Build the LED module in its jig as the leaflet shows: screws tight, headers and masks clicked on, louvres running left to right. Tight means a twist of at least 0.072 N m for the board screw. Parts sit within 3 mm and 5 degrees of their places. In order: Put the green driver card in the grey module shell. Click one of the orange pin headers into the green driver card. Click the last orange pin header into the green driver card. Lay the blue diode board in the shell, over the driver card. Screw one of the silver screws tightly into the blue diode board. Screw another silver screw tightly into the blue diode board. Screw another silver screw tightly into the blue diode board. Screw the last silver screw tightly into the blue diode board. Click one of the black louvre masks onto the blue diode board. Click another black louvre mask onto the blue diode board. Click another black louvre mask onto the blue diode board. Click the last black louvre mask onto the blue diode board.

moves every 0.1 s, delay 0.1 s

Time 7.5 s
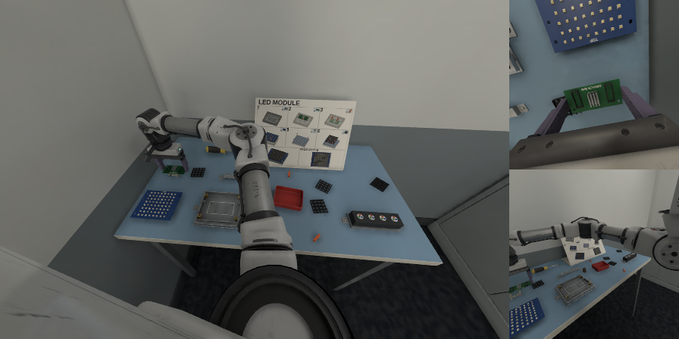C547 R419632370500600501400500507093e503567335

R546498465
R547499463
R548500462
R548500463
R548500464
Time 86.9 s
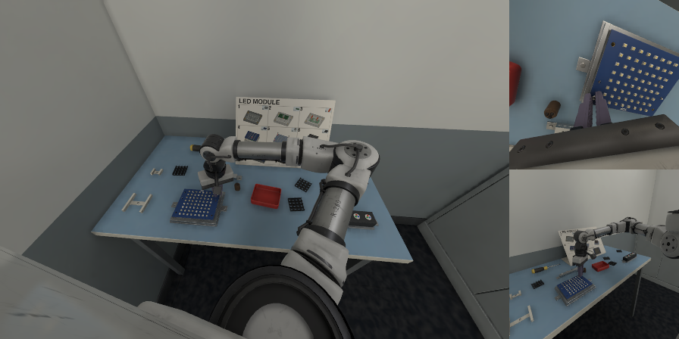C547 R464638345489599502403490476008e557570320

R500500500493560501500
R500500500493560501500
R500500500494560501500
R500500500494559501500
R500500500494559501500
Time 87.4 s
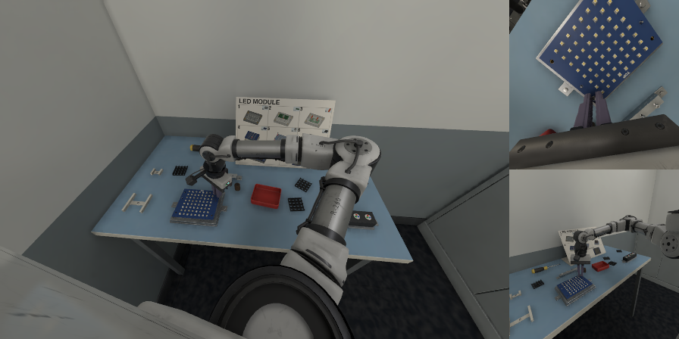C547 R464638345489599501437492577008e556567320

R500500500493560501500
R500500500493560501500
R500500500494560501500
R500500500494559501500
R500500500494559501500
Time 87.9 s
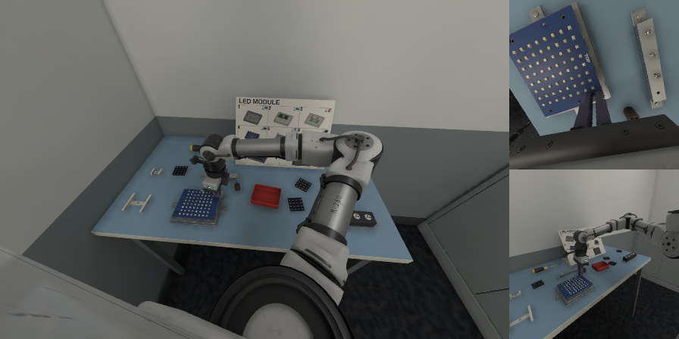C547 R464638345489599501541504591008e556563320

R500500500493560501500
R500500499493560501500
R500500499493560501500
R500500499493560501500
R500500499493559501500
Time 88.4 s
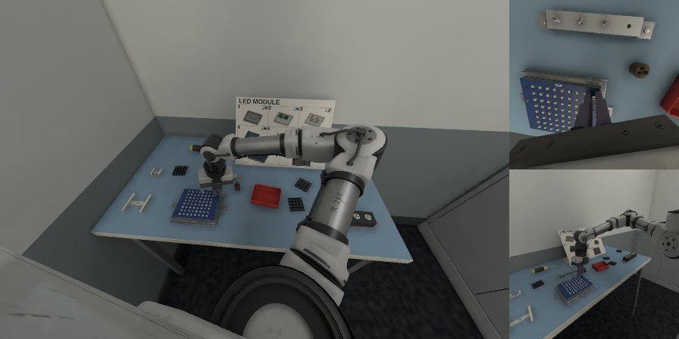C547 R464638345489599501599511503007e555558319

R500500499493559501500e498493499
R500500500493560501500
R499499500493560501500
R499499500493559501500
R500500500494555501507
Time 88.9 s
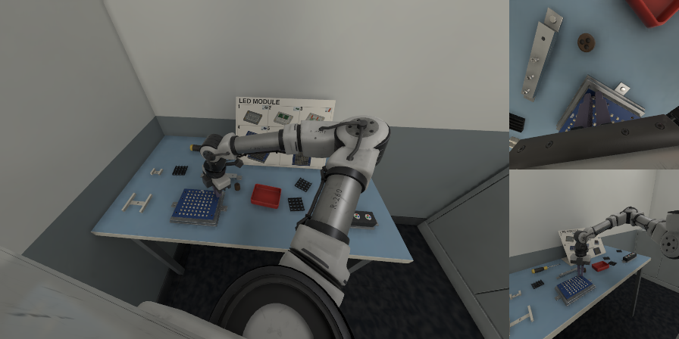C547 R464638345489599501546506412007e553552319

R500500500496535500500
R500499500498513500500
hold
R500500500500500500500
hold
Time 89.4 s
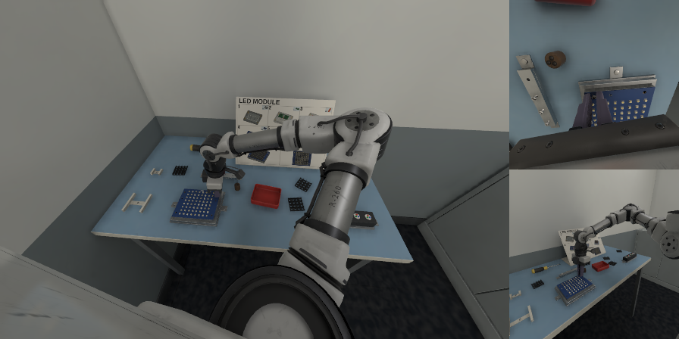C547 R464638345489599501506501400014e552550318

R500500500501496500500
R500500500503475500500
R500500500505453499500
R500500500506443499500
R500500500506441499500
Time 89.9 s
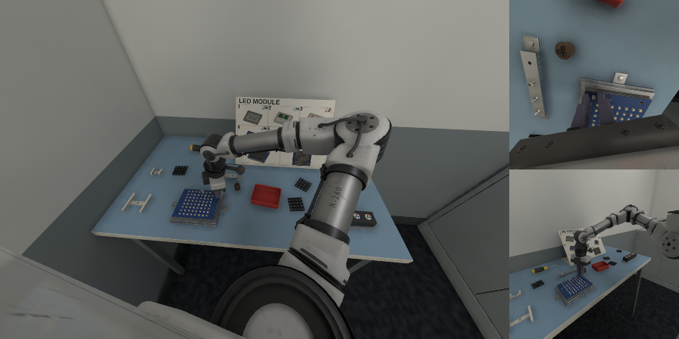C547 R464638345489599501550506414014e553554319

R500500500507440499500
R500500500507440499500e506514501
R500501499506440499500
R500501500506441499500
R500500500507441500500
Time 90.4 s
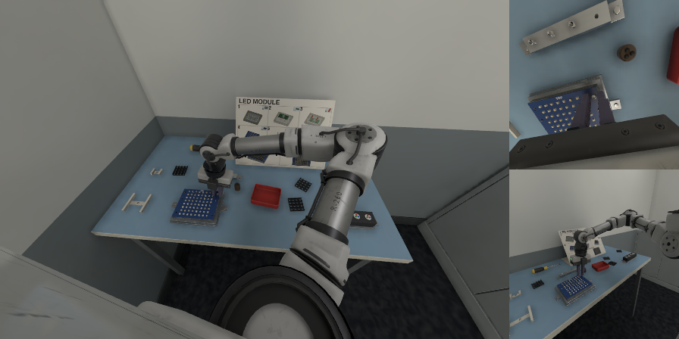C547 R464638345489599500599511507014e555560320

R500500500507440500500
R501500500506440499500
R501500500506441499500
R500500500507441499500
R500500500507440499500
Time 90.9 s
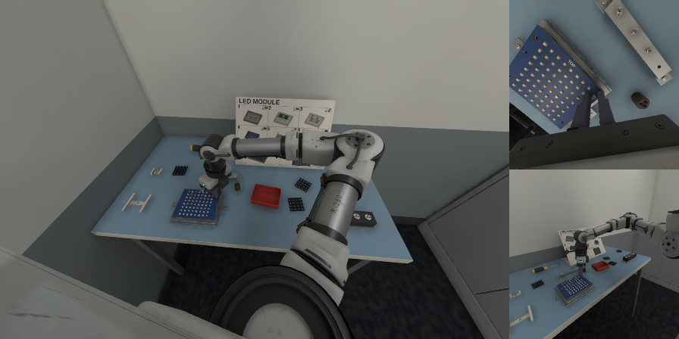C547 R464638345489599501538504593014e556564320

R500500500506440499500
R500500500506440499500
R500500500506440500500
R500500500506441500500
R500500500507441499500
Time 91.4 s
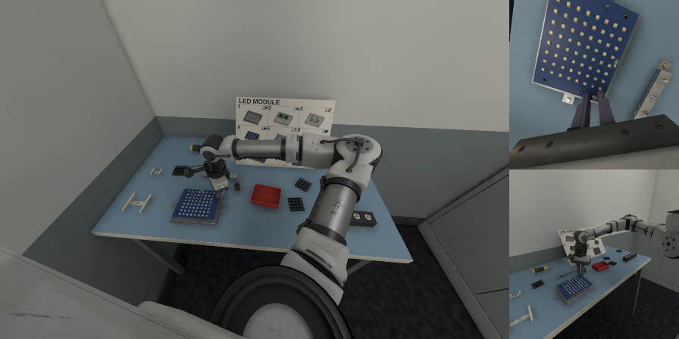C547 R464638345489599500434492574014e557568320

R500500500507440499500
R500500500507440499500
R500500500506440499500
R500500500506440499500
R500500500506441499497
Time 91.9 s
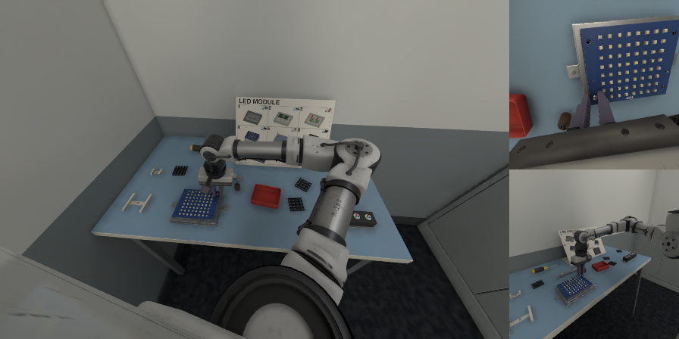C547 R464638345489599501404490472014e557570320

R500500500507441499500
R500500500506444500500
R500501500504465500500
R500501500501487500500
R499500500500498500497
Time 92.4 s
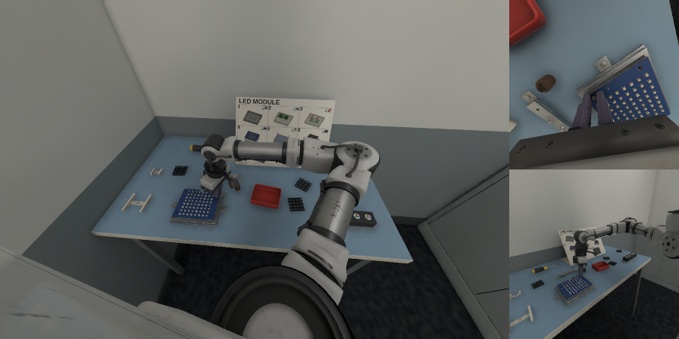C547 R464638345488599501459496409011e557571320

hold
R500500500500500500497
hold
hold
R500500500497524500500e501503500
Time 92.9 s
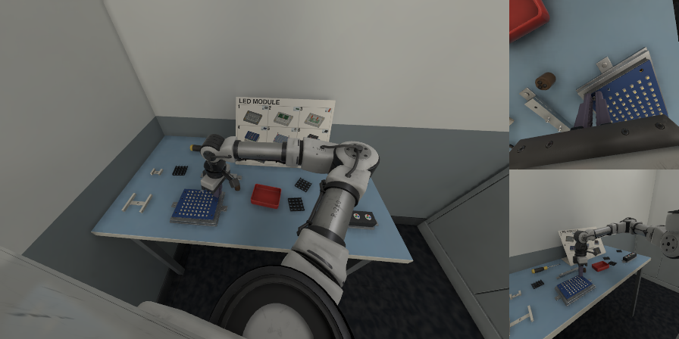C547 R464638345489599501460496409007e557571320

R500500500495548500500
R500500500494558501500
R500500500494558501500
R500500500493558501500
R500500500493558501500
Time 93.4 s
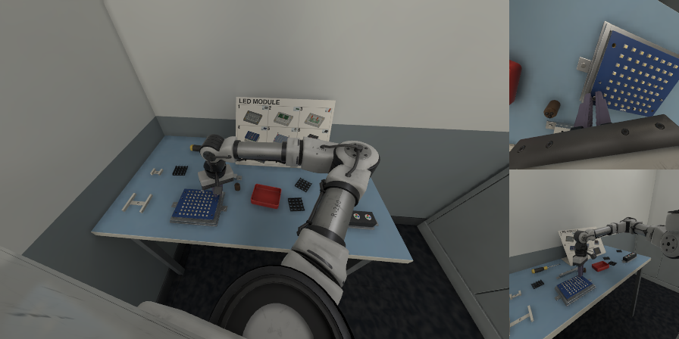C547 R464638345489599501404490474007e557570320

R500500500494558501500
R500500500494558501500
R500500500494558501500
R500499500493559501500
R500499500493558501500
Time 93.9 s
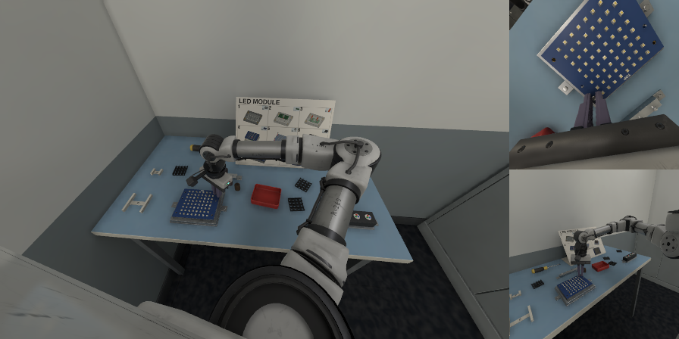C547 R464638345489599501432492573007e557567320

R501499500494558501500
R501500500494558500500
R501500499493558500500
R501500499493558501500
R501500500494558501500
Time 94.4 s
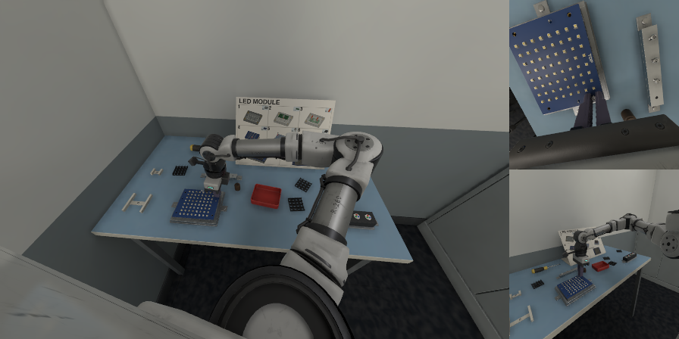C547 R464638345489599501533503594007e556564320

R501500499494558500500
R500499499493558500500
R500499499493558501500
R500499499493558501500
R500499499493558501500
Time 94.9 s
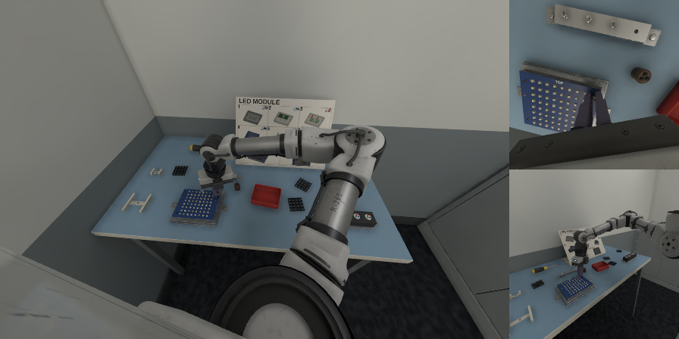C547 R464638345489599501598511515007e555559319

R500499499493558501500e499493499
R499500499494558501500
R499500499494558501500
R499499499493558501500
R499499500494554501507
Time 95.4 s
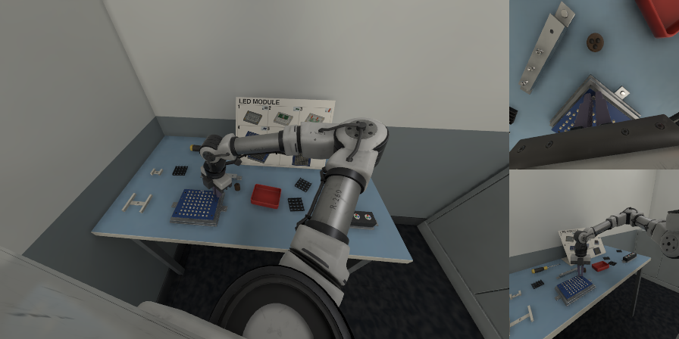C547 R464638345489599501559507419007e553554319

R500500500496535501500
hold
hold
hold
hold
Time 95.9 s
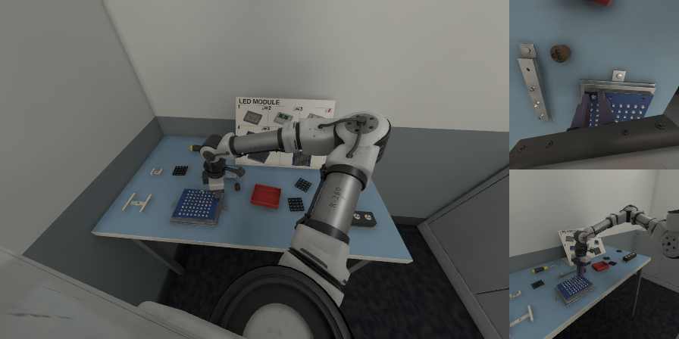C547 R464638345488599501521503402014e553552319

R500500500501497500500
R500500500503479499500
R500500500504459499500
R500500500505449499500
R501500500506447499500
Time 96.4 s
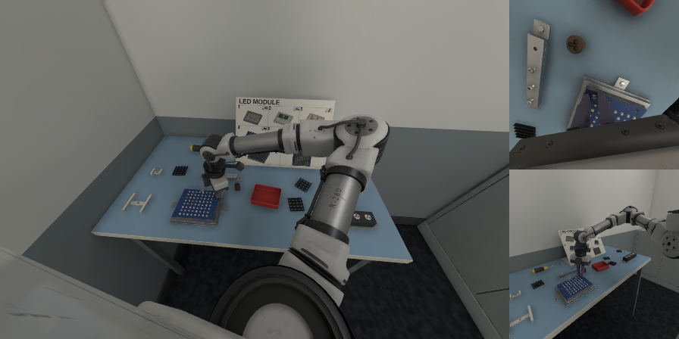C547 R464638345489599501566508425014e554555319

R500500500506447500500
R500500500506448500500
R500500500506448499500e503512501
R500500500506447499500
R500500501506447499500
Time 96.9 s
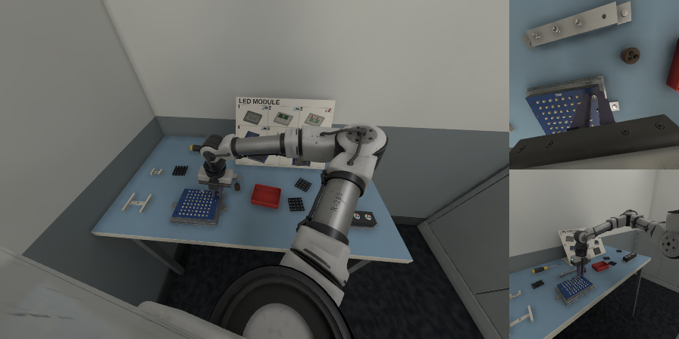C547 R464638345489599501598511514014e555560319

R500500500506448499500
R500500500505448499500
R500500500505447499500
R500500500504447497500
R500500499504447494500
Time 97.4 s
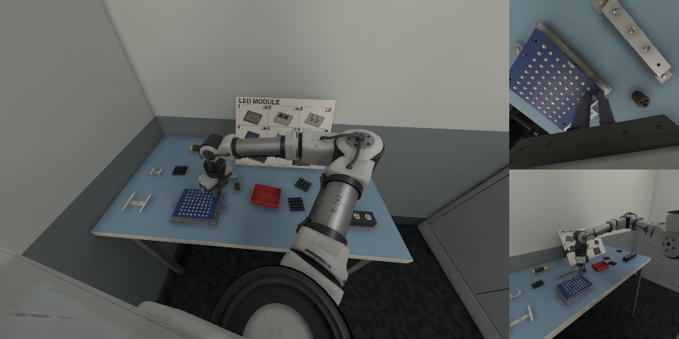C547 R464638345490600500543504590014e555563320

R500501500503447492500
R500501500501451492500
R500501500500469495500
hold
R500500500
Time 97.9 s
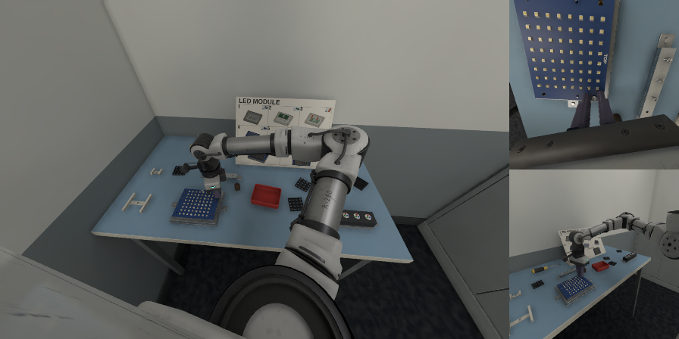C547 R464638345501600500478500598014e550563323

hold
R499500500500500500485
hold
hold
hold
R501500500500501500500
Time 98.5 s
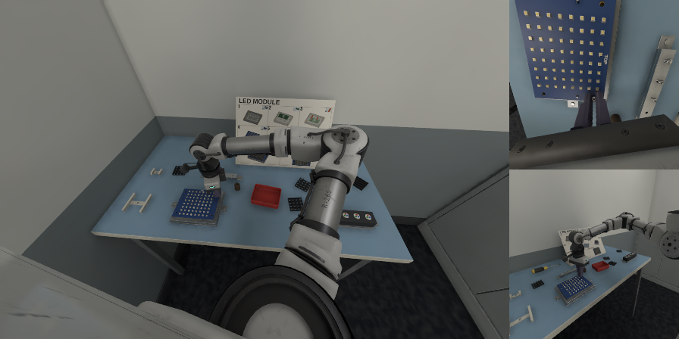C547 R464638345501600500478500598007e550563324

R500500500500506500500
R500500500500512500500
R500500500500516501500
R500500500500517501500
R500500500500516500500
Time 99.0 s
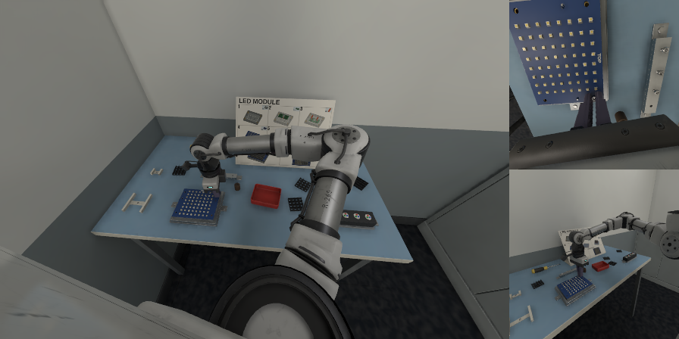C547 R464638345500600500499500600007e550562323

R500500500500515499500
R500500499500509500500
hold
R500500499500501500500
hold
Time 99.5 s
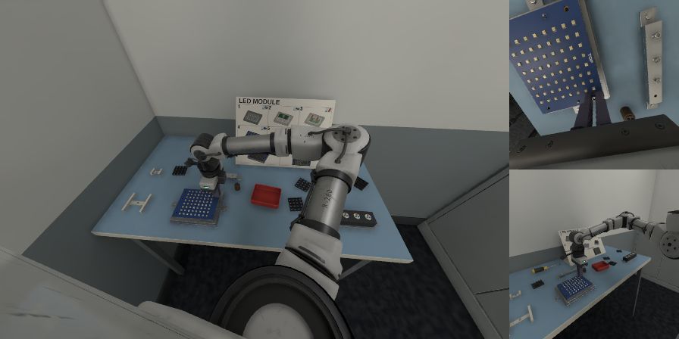C547 R464638345500600500513500599007e550561323

hold
R500500499500508500500
R500500499500516500500
R500500499500520500500
R500500499500520500500
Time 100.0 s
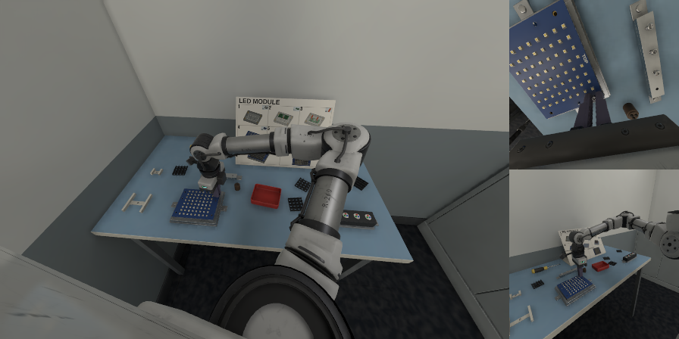C547 R464638345500600500531499595008e550560323

R500500499500513500500
hold
R500500499499501500500
hold
hold
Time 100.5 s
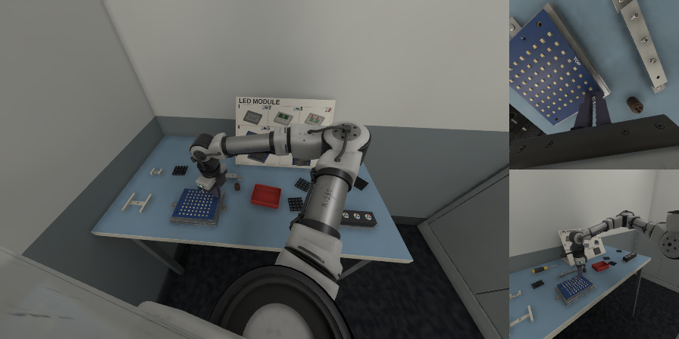C547 R464638345500600500542500591007e549560323

R500500499500500500510
R500500499500500500507
hold
hold
R500500500500497500500
R500500500500482500500
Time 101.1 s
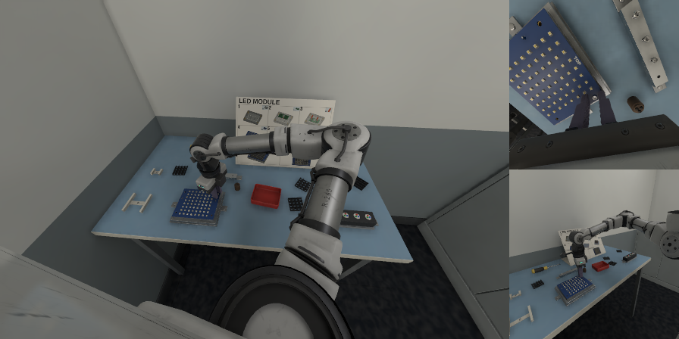C547 R464638345500600500542500591014e549560323

R500500500499465500500
R500500500499457500500
R500500501500459500486
R500500500500474500500
R500500500500490500500
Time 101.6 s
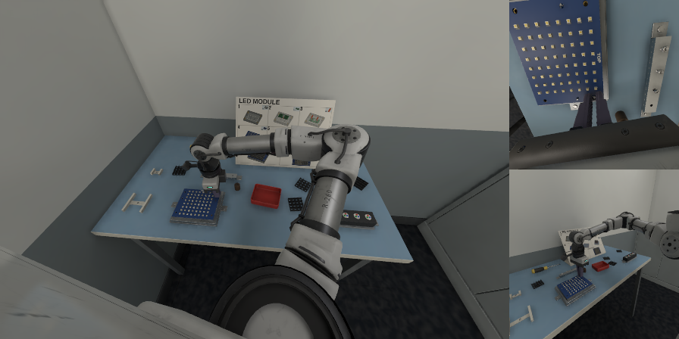C547 R464638345500600500481500598007e550562323

hold
R500500500500501500500
R500500500500509500500
R500500500500518500500
R500500500500522500500
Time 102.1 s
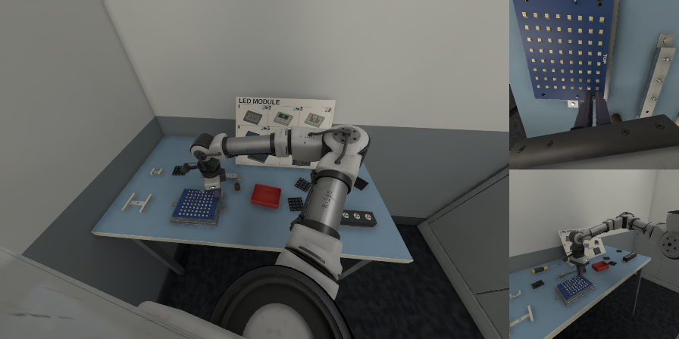C547 R464638345500600500486500599007e550562323

R500500500500523500500
R500500500500523500500
R500500499500523500500
R500500499500523500500e501501500
R500500499500520500500
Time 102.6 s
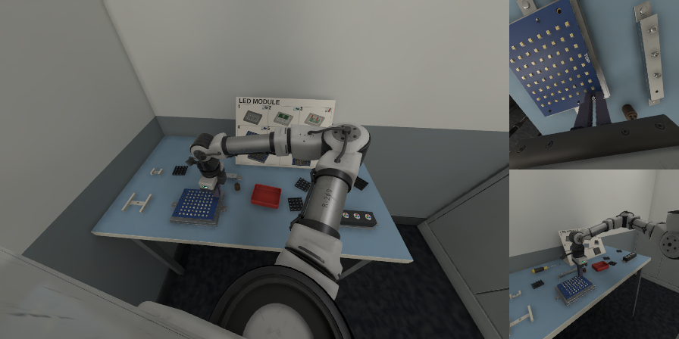C547 R464638345500600500528500596007e550561323

R500500499500512500500
R499500499500505500500
hold
hold
R500500499500500500511
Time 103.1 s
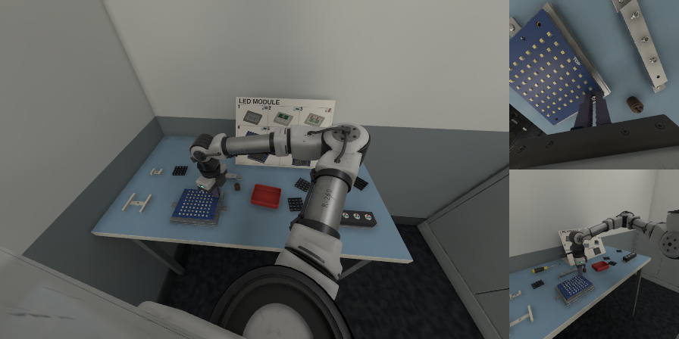C547 R464638345500600500543499590007e549561323

hold
hold
hold
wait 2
R500494501500499500500
R500488503500497500500
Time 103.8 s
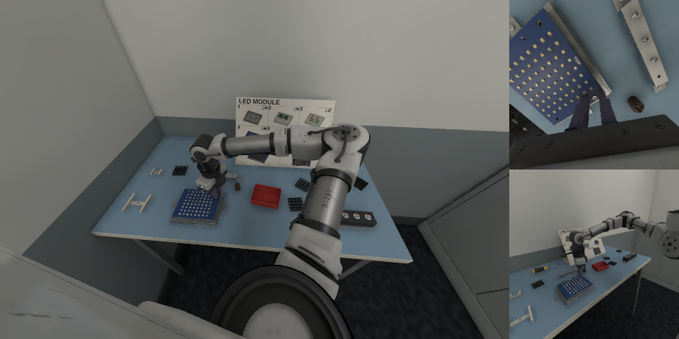C547 R464638345500600500543500590018e550561323

R501485512500494500500
R502485523500491500500
R503489537499488500500
R504495546499485500500
R505501546500485500500
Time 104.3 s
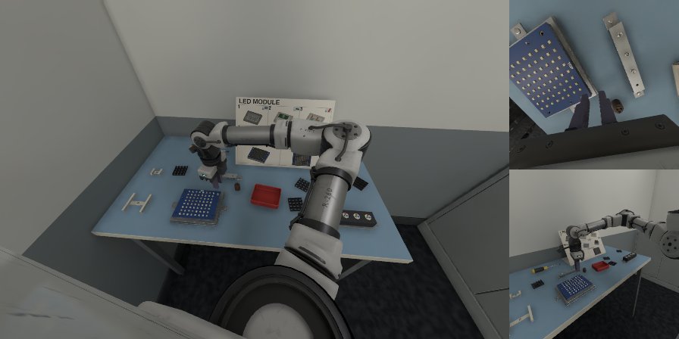C547 R465631357500600500528500596018e547561325

R504505540500487500500
R503509529501490500500
R502512519501493500500
R501512509501496500500
R500510503
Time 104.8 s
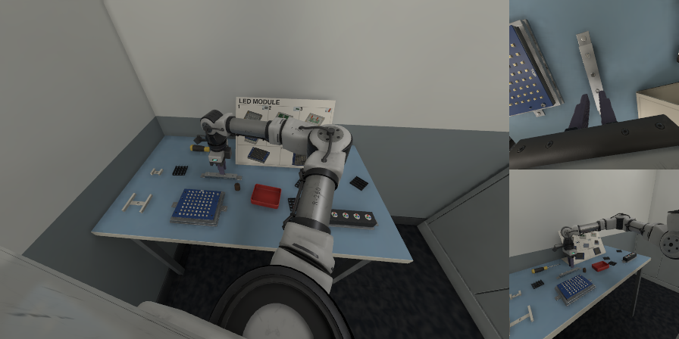C547 R466635374500600500508500600018e543566327

hold
R500502500500500500500
hold
hold
R500503500
R501507499
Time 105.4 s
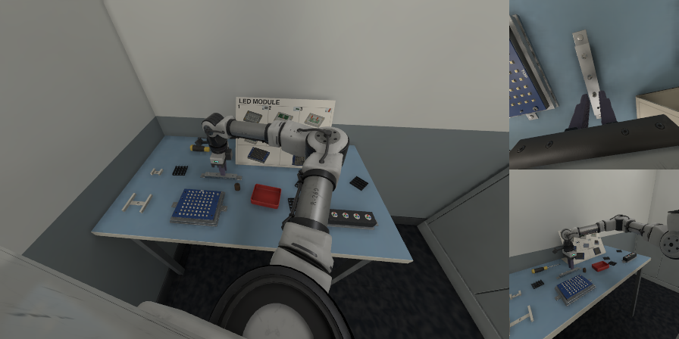C547 R466638374500600500508500600018e543567328

R501508499
R501506500
R500504500
R500502500
hold
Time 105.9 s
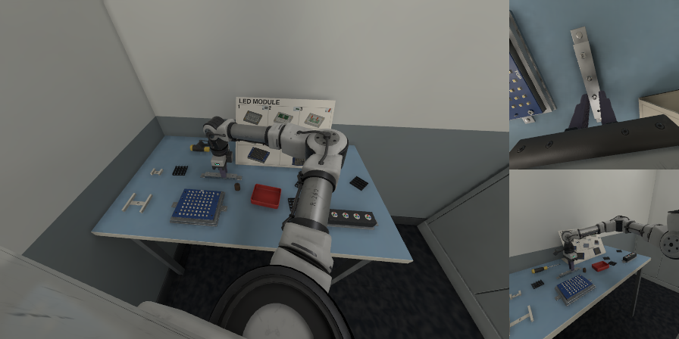C547 R466641374500600500508500600018e543568328

R500500500500500500488
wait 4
R500500500500500500497
hold
hold
R500496500
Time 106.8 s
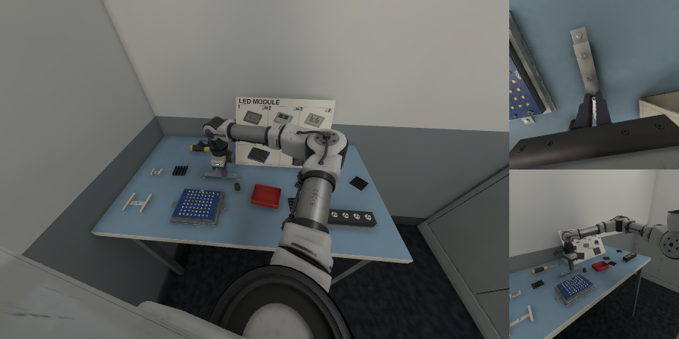C547 R466641374500600500508500600008e543568328

R500491499
R500485495
R499481488
R497483474
R496487460
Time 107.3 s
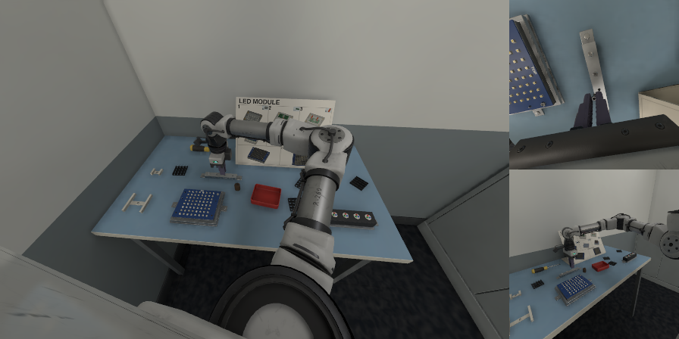C547 R466633368500600500508500600008e545563326

R494493448
R494498441
R494500440
R494500443
R495500450
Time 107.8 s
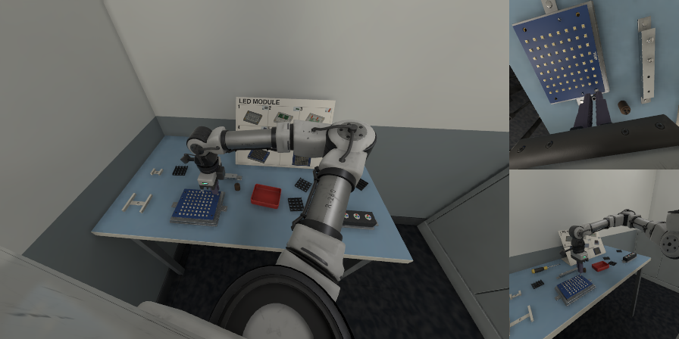C547 R463632338500600501508499600008e551558322

R496501458
R497503469
R497504478
R498506489
R499507497
